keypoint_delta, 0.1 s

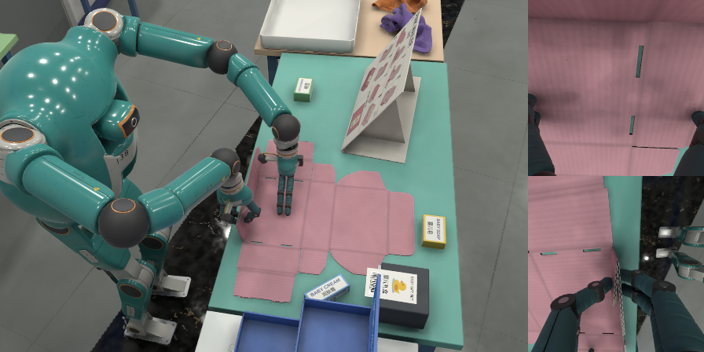R -125 1088 818, 8 99 6, -98 7 20, 4, tips 0 -11 143, 12 9 145, -12 10 145. L 4 1143 967, 1 100 -1, 18 1 98, 126, tips 0 102 125, 12 -102 128, -12 -102 128. Base. Camera 1139, -5 75 66, 100 6 0

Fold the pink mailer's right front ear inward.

R502502501498500502507500500t500506498i500493497m500493498 L496521496501491514496509515t500494505i500509506m500505503 B500500500
